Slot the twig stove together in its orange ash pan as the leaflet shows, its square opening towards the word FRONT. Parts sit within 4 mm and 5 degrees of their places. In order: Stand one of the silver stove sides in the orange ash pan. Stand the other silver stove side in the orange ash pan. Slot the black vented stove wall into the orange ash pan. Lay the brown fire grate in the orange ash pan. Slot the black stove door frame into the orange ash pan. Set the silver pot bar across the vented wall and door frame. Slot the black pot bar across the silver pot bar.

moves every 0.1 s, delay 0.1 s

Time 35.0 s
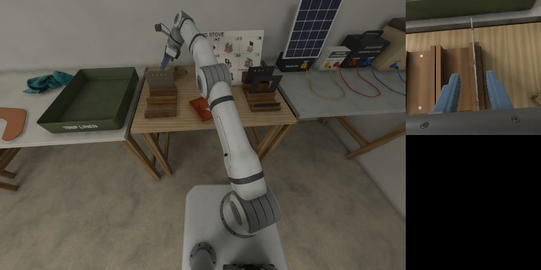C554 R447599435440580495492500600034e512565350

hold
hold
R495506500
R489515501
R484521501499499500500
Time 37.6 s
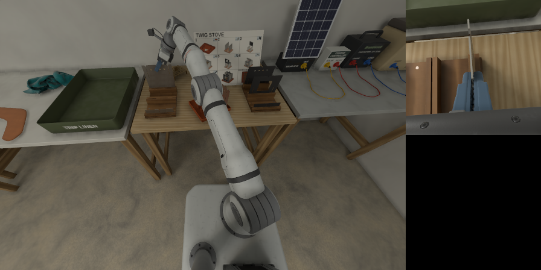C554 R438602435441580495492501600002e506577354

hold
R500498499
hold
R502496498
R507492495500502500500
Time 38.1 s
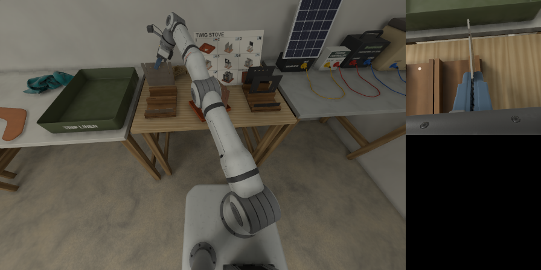C554 R438601435440580494492501600002e506578354

R512488492500503500500
R515485489500505500500
R519488488500509500500
R525489484500514500500
R531487479501517500500
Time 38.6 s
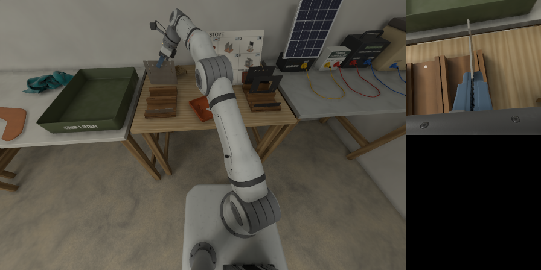C554 R444596430440580500502501600002e511557345

R532490479500518499500
R532495479499519499500
R533497478499519500500
R534498478500519500500
R534500478500519500500
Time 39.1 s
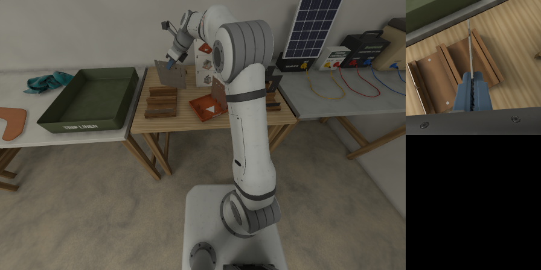C554 R460593420443580520534501594002e522532323

R533502479500519500500
R533502478500519500500
R533503479499519500500
R533505478499519500500
R533508479500519500500
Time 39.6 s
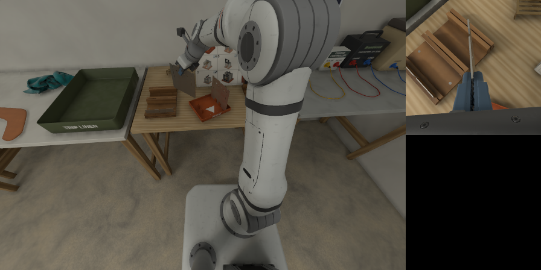C554 R477595409453580537563501578002e529520304

R533509479500519500500
R533511479500519500500
R533514479500519500500
R528515480500514500500
R522514484499508500500
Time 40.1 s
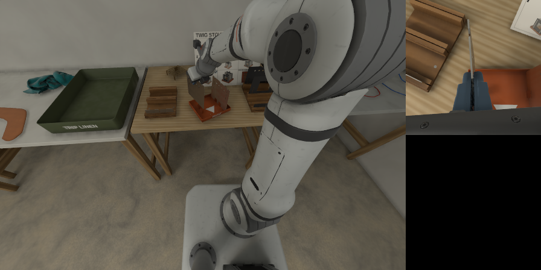C554 R494601399468580551585501553002e534515288

R514510491499504500500
hold
hold
hold
hold
hold
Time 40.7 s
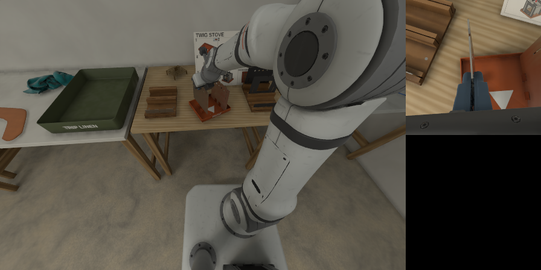C554 R498604396471580552588501548002e536514285

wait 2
R499503499
R499507499500500499500
R499511500
R500511500
R500513500
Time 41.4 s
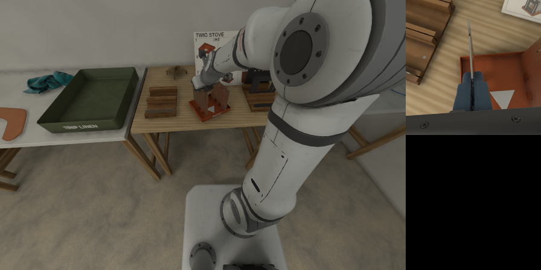C554 R498608396471581552588500548002e535514286

R500513499
R500512499
R500509499
R500504500
hold
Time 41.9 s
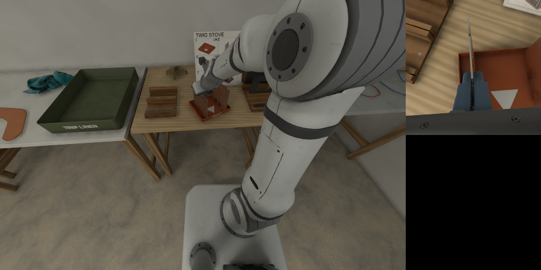C554 R498614396472581552588500548002e534515289

hold
R500501500500500500514
hold
hold
hold
hold
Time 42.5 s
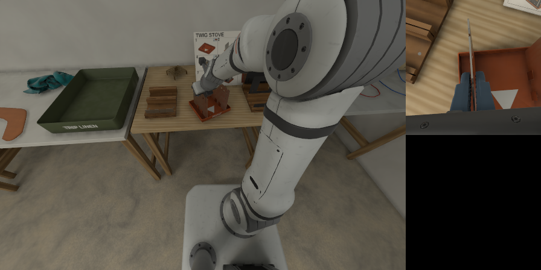C554 R498614396471581552588500548015e534515290

hold
R500494500
R500482500
R503469502500500500518
R509459506501499498500
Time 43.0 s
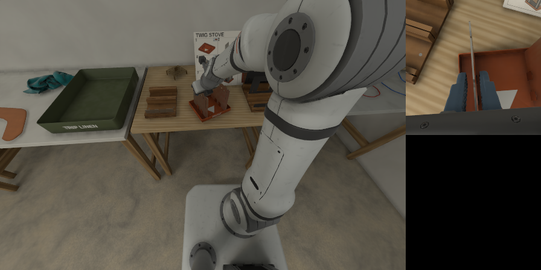C554 R498611396471581552588500548016e535515288

R518461511503498494500
R527471517505496488500
R531483520506495483500
R531491521506495481500
R530493519505495481500
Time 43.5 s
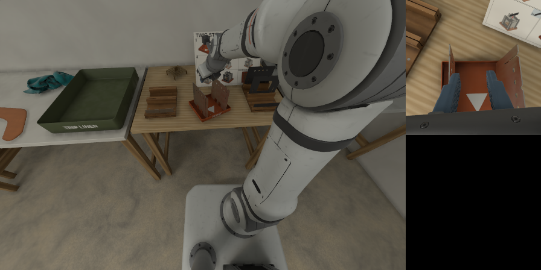C554 R508596402480581555584485552034e537514284

R530494518504494481500
R529495518502494480500
R529496518500494480500
R530496518499495480500
R530497517498495480500
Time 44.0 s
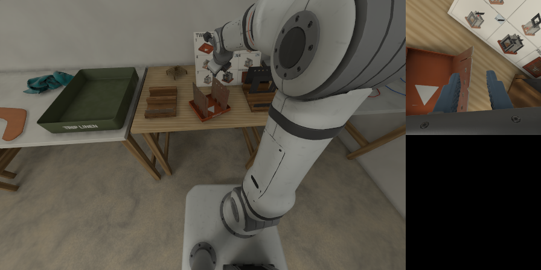C554 R522593411502581559568456559034e536515290

R530498517496495480500
R529498517494494481500
R530499518493494482500
R530499517492494482500
R530500516491495483500
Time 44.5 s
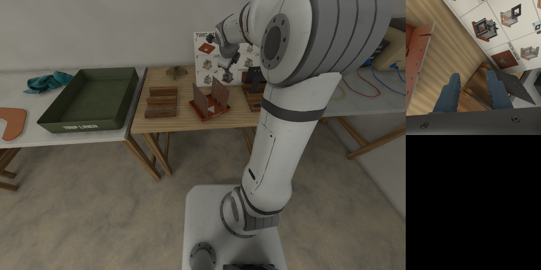C554 R538592420523581553544442569034e536518300

R529500516490495483500
R529501516489495484500
R529501516487494485500
R529502516486494486500
R529502516485494487500
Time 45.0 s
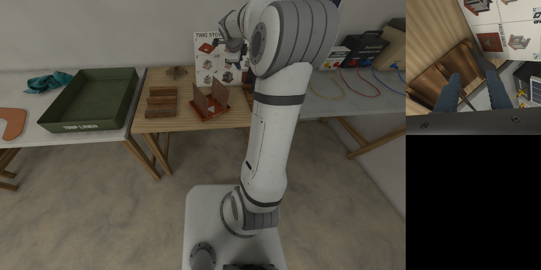C554 R552592428541581541520448583034e536524313

R529503515484494489500
R528503515484494490500
R528504515483495491500
R528505515482495492500
R528508516482494493500
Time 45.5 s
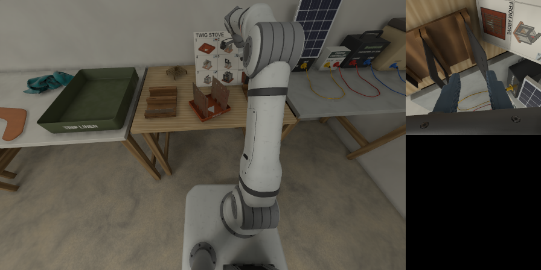C554 R567593436553582523502471596034e539535330

R530509517482494495500
R529511516485495496500
R527513515489497498500
R519509510
R509504506
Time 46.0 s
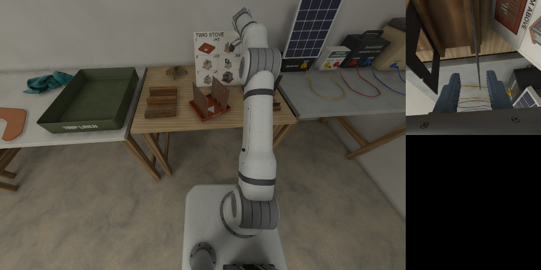C554 R581599444558581505492499600034e544554348

hold
hold
R500500500
R501501500
R505507501
R510514501499500500500
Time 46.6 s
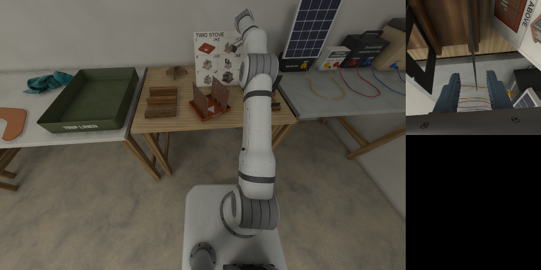C554 R583600446558581505492500600034e545557350

R513520501
R514521501500500500484
R513518501
R512515501500500500500
R509512501
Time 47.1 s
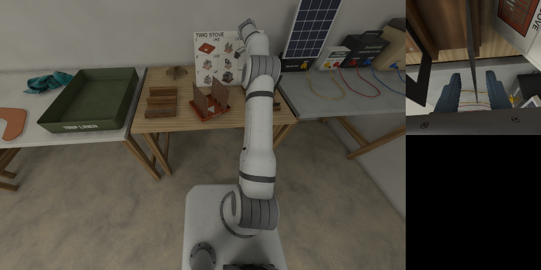C554 R589609446558581504492500600028e548559351

R506509501
R503505500
hold
hold
R500499499500500500482
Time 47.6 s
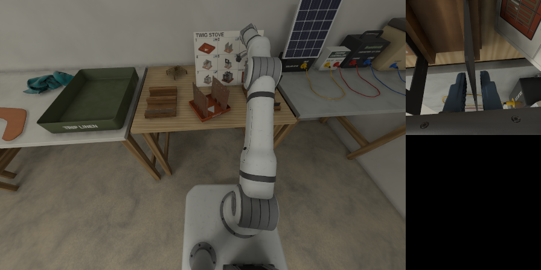C554 R592613447558581504492501600018e549560352

hold
hold
hold
hold
hold
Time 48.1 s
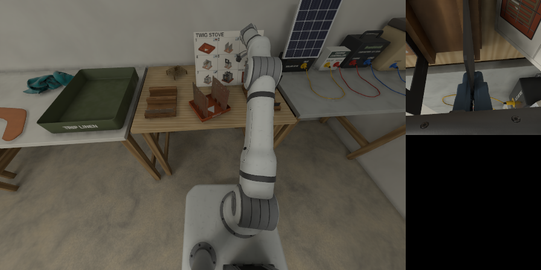C554 R592613447558581504492500600002e549560351

R500498500
R500493500
R500485499
R500476499
R500472499
R500474499
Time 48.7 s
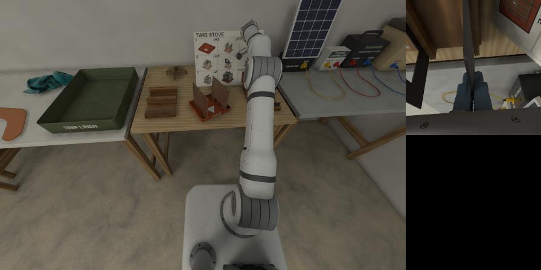C554 R592608447558581504492500600002e549560351

R500480499
R500488500
hold
hold
R499499499
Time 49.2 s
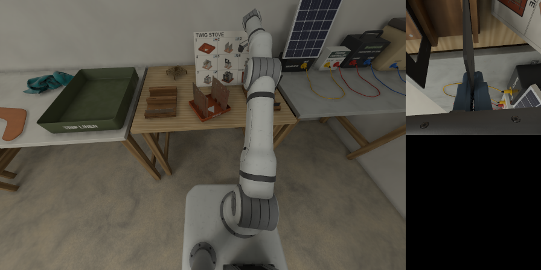C554 R592600447558581504492501600002e549561352

hold
hold
R492488496
R482477492500498500500
R467467487501495499500
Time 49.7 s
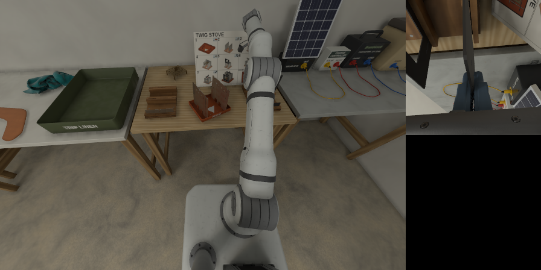C554 R591599446558581504492501600002e548560351

R459465484500493500500
R452467481500492500500
R450471481500492500500
R448474480500492500500
R448477480500492501500
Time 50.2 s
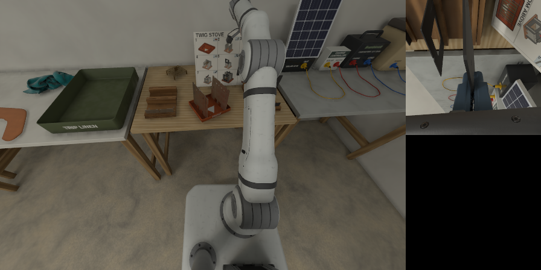C554 R571584439558581511481501598002e539543339

R447480479500491501500
R446482479500491500500
R444485479500491500500
R444488479500492500500
R444492479500492500500
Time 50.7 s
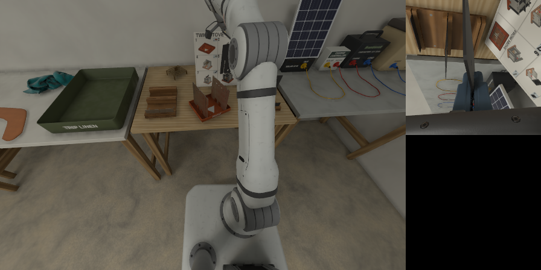C554 R544574429555581520466500594002e529532325

R444495479500492500500
R444501479500491500500
R447505479500492501500
R457509483500495501500
R469511488500498500500
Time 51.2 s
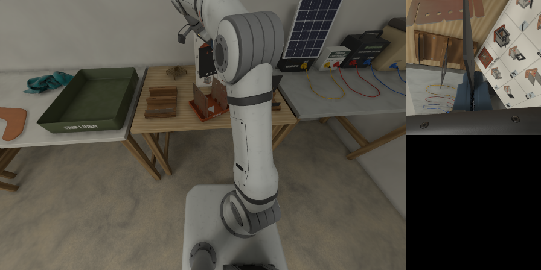C554 R516573418552581528453500588002e521527315

R484508494500499500500
R494502497
hold
hold
R500499500
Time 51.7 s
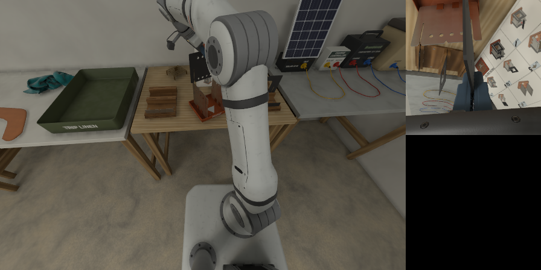C554 R508577415551581529451500587002e518527313

R500501500
R499506501500501500500
R499511501
R499514501
R500516500
R500520499
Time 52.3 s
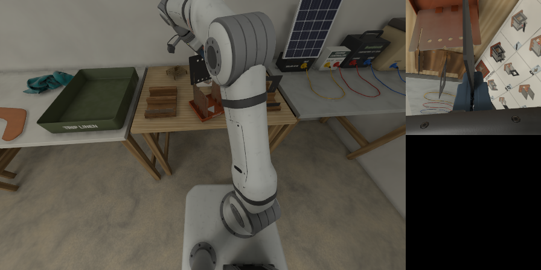C554 R508581415551581528451500587002e518527314

R500523499
R500524499
R500523500
R500523500
R500524499
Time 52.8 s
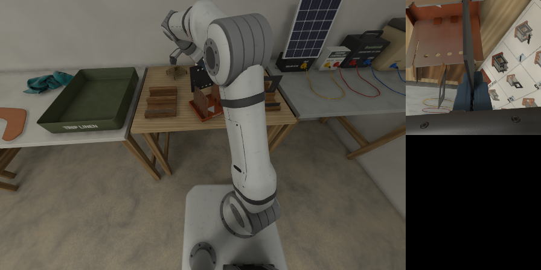C554 R508592415551581528451500587002e517528316

R499524499
R499524500
R499524500
R500523500
R500521500
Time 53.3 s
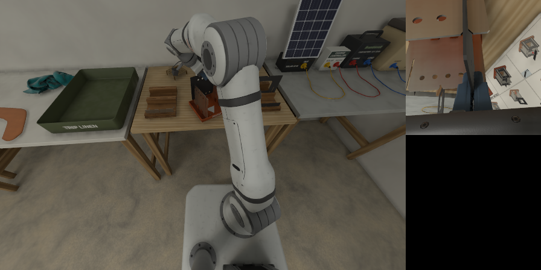C554 R508605415551581528452500587002e516530318

R500518500
R499514499
R499508499
hold
R500501500
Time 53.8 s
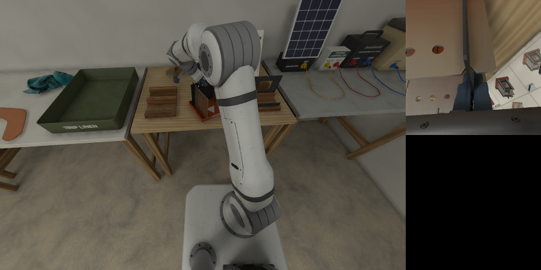C554 R508614415551581528452500587002e515532320

hold
hold
R500501500500500500514
hold
hold
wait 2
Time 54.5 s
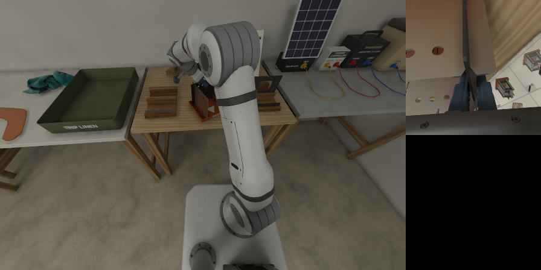C554 R508614415551581528452500587013e515532320

hold
R500494500
R500484499
R499471500500500500518
R496461501
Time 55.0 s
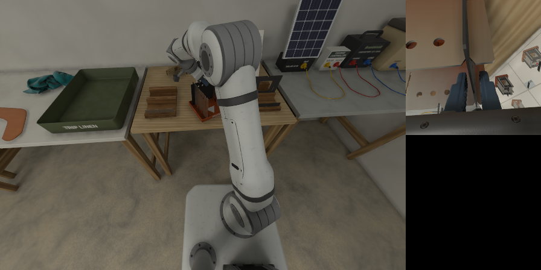C554 R508610415551581528452500587016e515531320

R485465506499498502500
R467480512497495504500
R453497518496494506500
R448510520495493506500
R449515519496492507500
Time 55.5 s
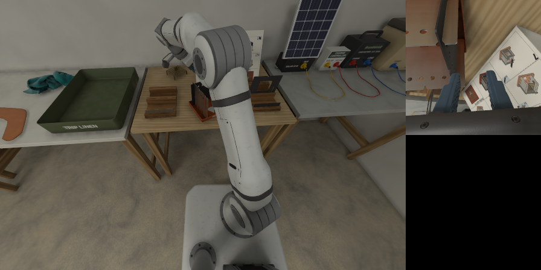C554 R493600421544585528446500584034e512534322

R450519518496492507500
R450522517495492507500
R452525517495492507500
R454526517495493507500
R455527516495493506500
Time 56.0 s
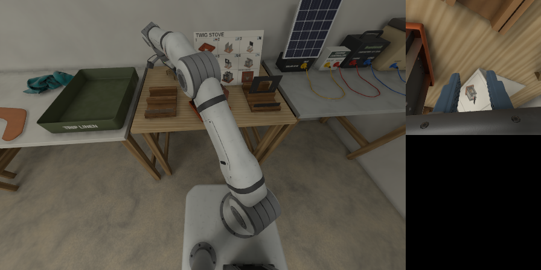C554 R468610429530592525435500576034e500550334

R461527514496494505500
R472524510498496503500
R484514505499498502500
R493506502
R498501501
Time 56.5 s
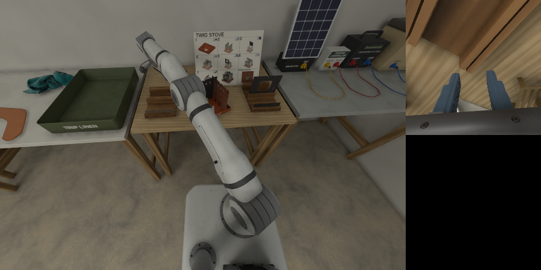C554 R454621435523595522430500571034e491571343

hold
hold
hold
B504500500
B512500500
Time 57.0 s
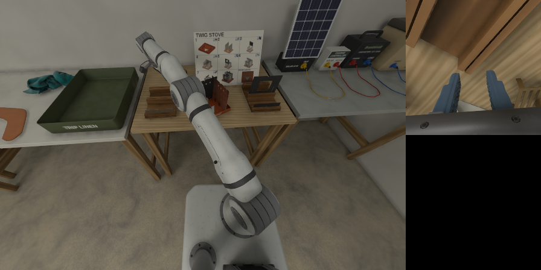C554 R453621435522595522430500571034e491572344

B521500500
B529500500
B537500500
B543500500
B547500499
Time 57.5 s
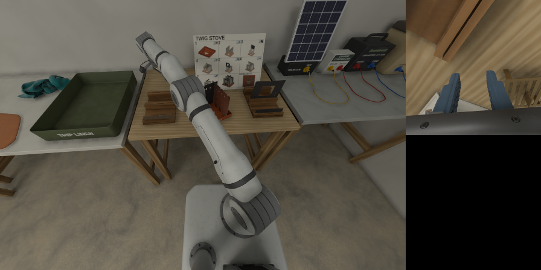C554 R453621435522595522430500571034e491572342

B549500499
B549500499
B548500499
B545500499
B540500499
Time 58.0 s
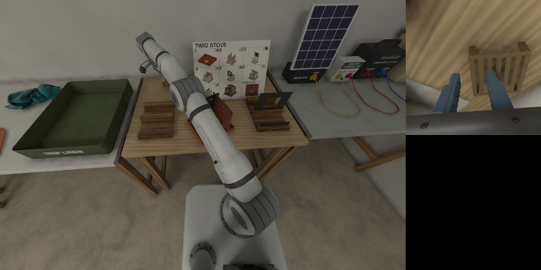C554 R453621435522595522430500571034e491572342

B534500499
B526500499
B517500499
hold
hold
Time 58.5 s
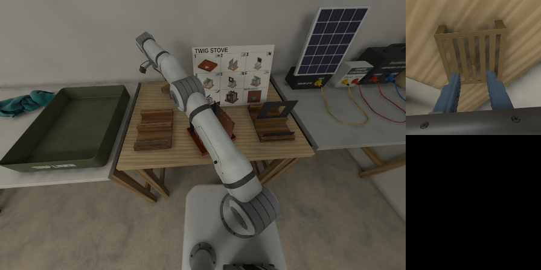C554 R453622435522595522430500571034e491572343

hold
hold
hold
hold
R502509501 B500500500
R504517503500501500484
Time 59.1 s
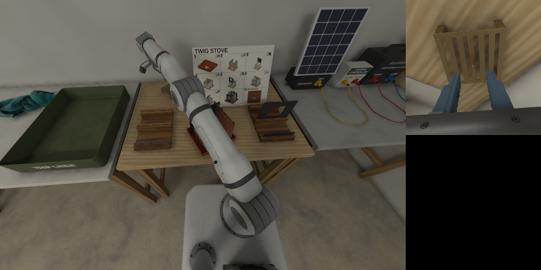C554 R453621435522595522430500571034e491572344

R506522504
R505520505
R504515504
R503512503
R502506501
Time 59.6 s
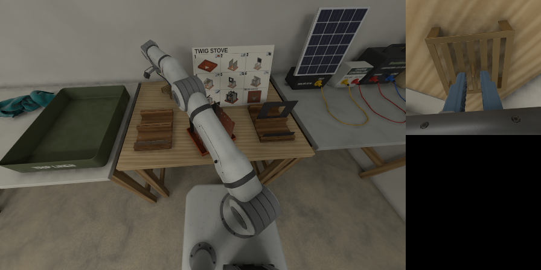C554 R456630437523595522430500572018e492573345

hold
hold
R500500500500500500482
hold
hold
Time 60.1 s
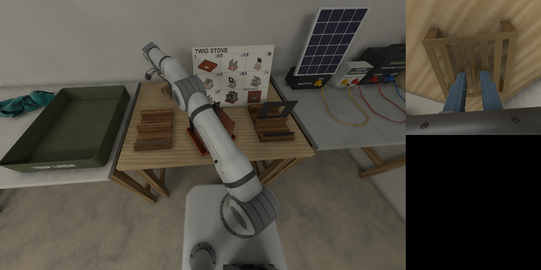C554 R456632437523595522430500572018e492573345

hold
hold
hold
R500498500
R500489500
R500478500
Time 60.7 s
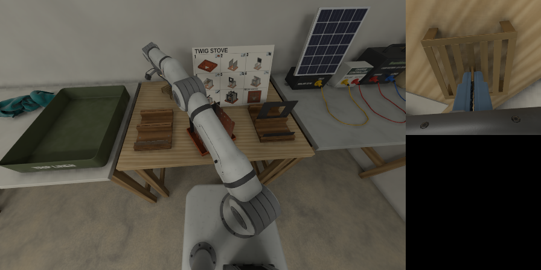C554 R456632437523595522430500572002e492573345

R500470500
R500472499
R500482499
hold
R500499500
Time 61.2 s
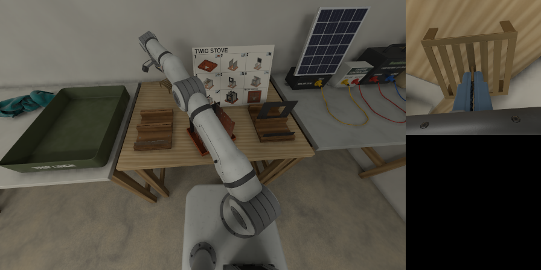C554 R456621437523595522430500572002e492574345

hold
hold
R503487495500499500500
R505475489500497500500
R509465478501492500500
